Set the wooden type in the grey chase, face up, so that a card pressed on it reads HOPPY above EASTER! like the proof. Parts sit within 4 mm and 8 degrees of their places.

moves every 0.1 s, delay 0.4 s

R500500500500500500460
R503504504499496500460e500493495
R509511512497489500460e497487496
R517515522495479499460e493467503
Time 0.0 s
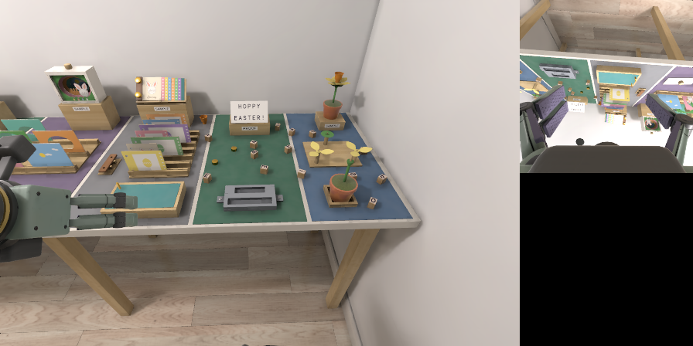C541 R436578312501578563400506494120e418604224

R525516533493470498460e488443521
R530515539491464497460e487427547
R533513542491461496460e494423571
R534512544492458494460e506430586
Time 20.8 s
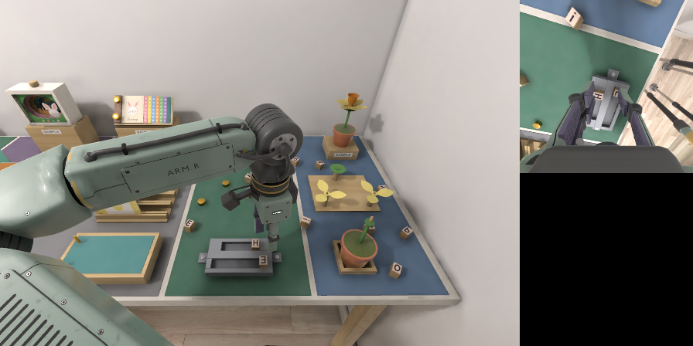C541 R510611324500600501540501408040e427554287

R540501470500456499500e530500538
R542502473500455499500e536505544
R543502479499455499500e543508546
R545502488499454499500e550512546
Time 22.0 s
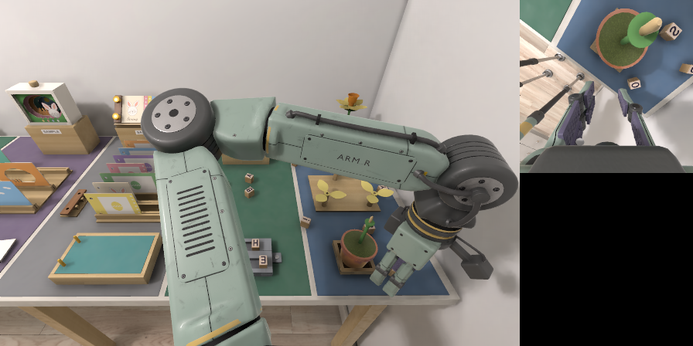C541 R567613309499600500570501572040e479550328

R500504502
hold
hold
hold
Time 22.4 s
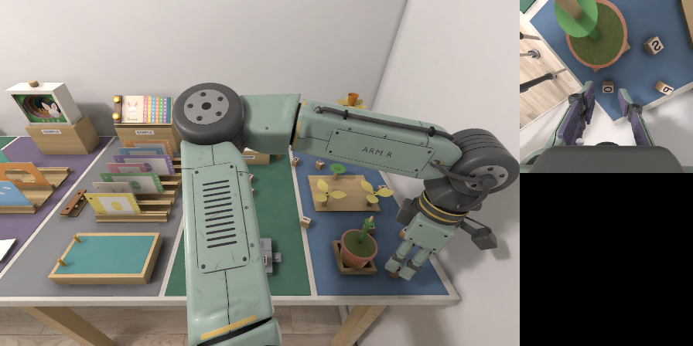C541 R573617315500600500556500583040e484550329

R501509500
R502517500
R502517500500501500500
R501512500500501500478
R500507500
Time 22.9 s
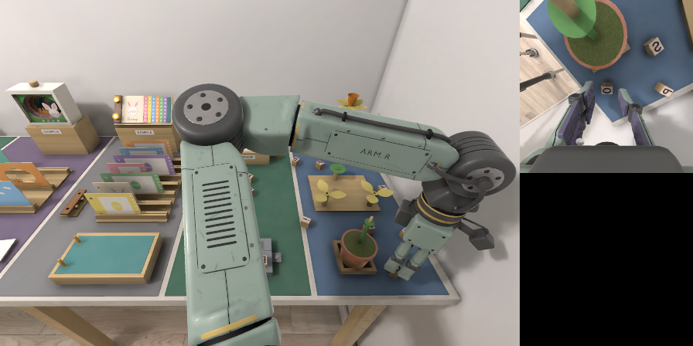C541 R573617315500600500556500583040e484551330

R500503500
hold
hold
hold
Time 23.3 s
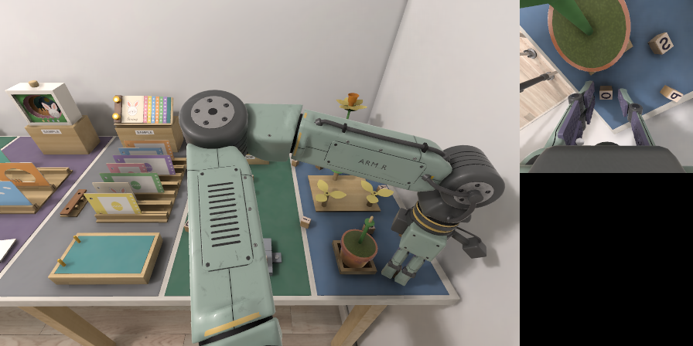C541 R574624315500600500557500582038e485554331

hold
R500500500500500500495
hold
hold
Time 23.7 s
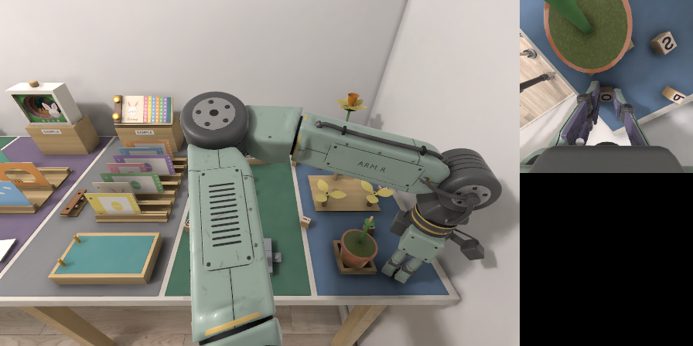C541 R574625315500600500557500582022e485554331

R500484499e498490496
R499468499e496483493
R493457494500499500500e492491494
R485454489500497500500e486498495
R472462483500494500500
R460472479499492501500
R447485482499490501500
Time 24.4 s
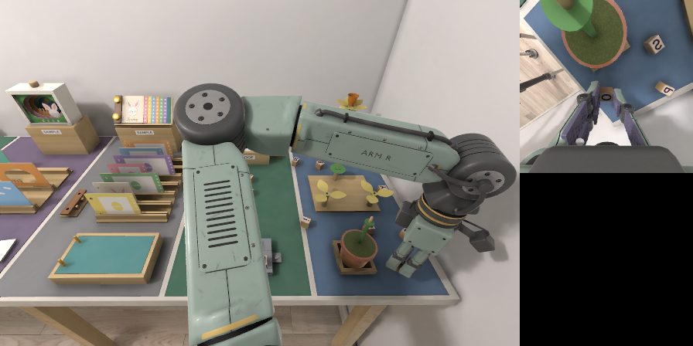C541 R572613314500600500557499582022e483550329

R439494489499488501500e437500468
R437501501499487501500e434507462
R438504513499486501500e438516460
R441507523499487501500e444519458
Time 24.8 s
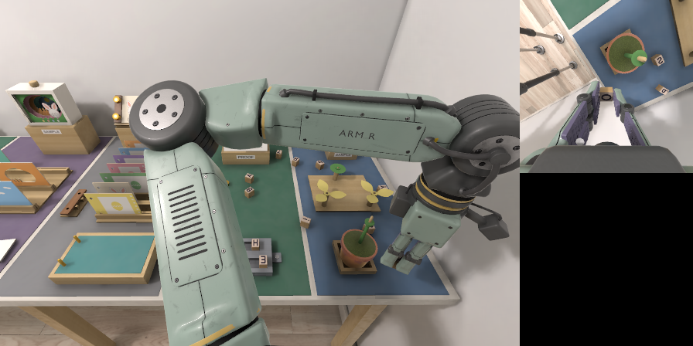C541 R556600307501600501547499588022e467548322

R442508528500487501500e452517455
R444510530500487501500e461505450
R444511532500487501500e468502451
R444513530501488501500e473509457
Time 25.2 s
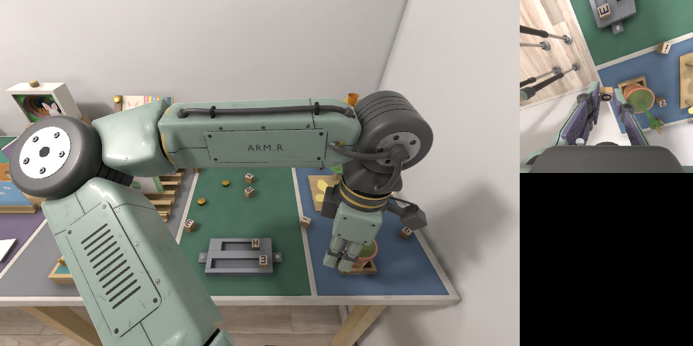C541 R529601312501600500529500596022e440554305

R446516525501488501500e477517464
R459518516500491501500e484515474
R473519508500494501500
R487515504
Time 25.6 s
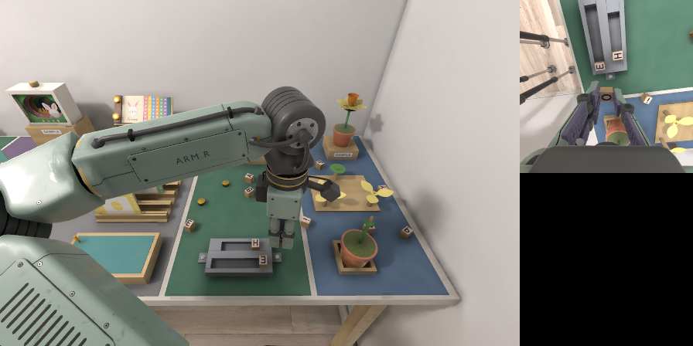C541 R505606325501600500511500599022e425558285

R496510501501499500500
R500506500
R500505500
R500504500
